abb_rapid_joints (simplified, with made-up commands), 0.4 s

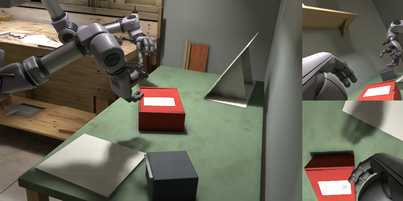R joints 3 25 119 60 -87 156, 495 -230 182, 62 76 -19, -28 -2 -96, 49, tips 15 15 124, 23 79 125, 5 79 125, -11 40 66, -27 38 59. L joints 17 17 90 95 -78 -56, 522 135 175, 4 -73 -68, -39 62 -68, 50, tips 15 -15 125, 23 -79 125, 5 -79 125, -11 -40 66, -27 -37 60. Torso joints 694. Base. Camera 442 -1133 515, 9 92 -39, 100 -7 5
T_ROB_R: MoveAbsJ [2.8,25.4,118.6,59.7,-86.8,156.3], v10, fine, tool0;
T_ROB_R: g_MoveTo 49.3;
T_ROB_R: Set_thumb [14.6,14.9,124.3];
T_ROB_R: Set_index [23.4,79.0,125.2];
T_ROB_R: Set_middle [5.0,79.3,125.4];
T_ROB_R: Set_ring [-11.3,40.2,65.6];
T_ROB_R: Set_little [-27.1,37.6,59.0];
T_ROB_L: MoveAbsJ [17.1,17.0,89.5,94.9,-77.5,-55.7], v10, fine, tool0;
T_ROB_L: g_MoveTo 49.6;
T_ROB_L: Set_thumb [15.2,-14.6,124.7];
T_ROB_L: Set_index [23.4,-78.9,125.0];
T_ROB_L: Set_middle [5.0,-79.4,125.3];
T_ROB_L: Set_ring [-11.3,-39.9,65.9];
T_ROB_L: Set_little [-27.0,-37.2,59.6];
Set_torso [693.9];
Set_base [0.0,0.0,0.0];

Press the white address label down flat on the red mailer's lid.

Stop;
